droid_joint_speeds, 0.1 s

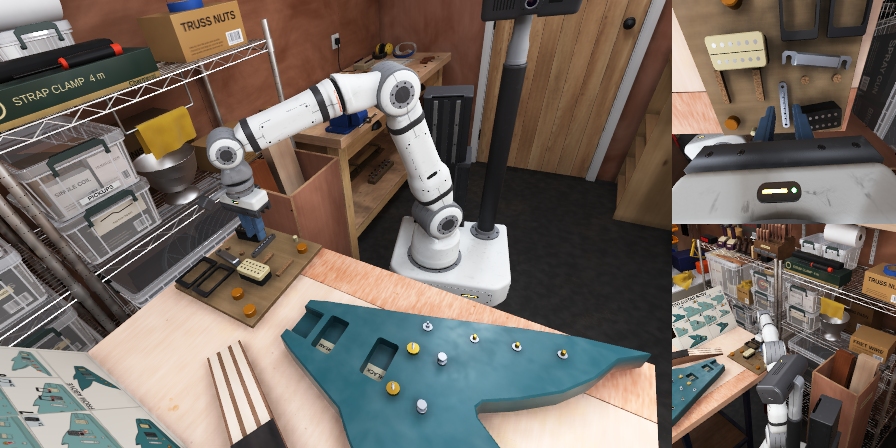R joints 54 13 88 0 79 138, 356 -402 66, 0 0 -100, -20 -98 0, 25. Torso joints 336. Base. Camera 877 42 561, -72 -32 -61, -31 94 -13

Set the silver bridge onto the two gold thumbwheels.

[0.00, 0.03, 0.16, 0.00, -0.19, 0.00, 0.78, 0.000, 0.000, 0.000, 0.00]
